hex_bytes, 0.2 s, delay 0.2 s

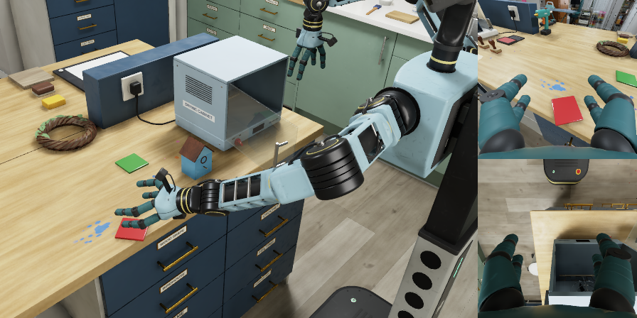R 256 641 1440, 2 100 -1, -67 0 -74, 112, tips 19 -66 131, 19 66 131, -19 66 131, -19 -66 131. L -209 763 881, -89 35 29, 29 -4 96, 89, tips 19 53 131, 19 -53 131, -19 -53 131, -19 53 131. Camera 889, 3 57 82, 100 -5 0

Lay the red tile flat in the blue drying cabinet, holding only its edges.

8078037FD8008008000008008008008008008008008008008008008007678448538538427E4345800800800800800800800800800800800800
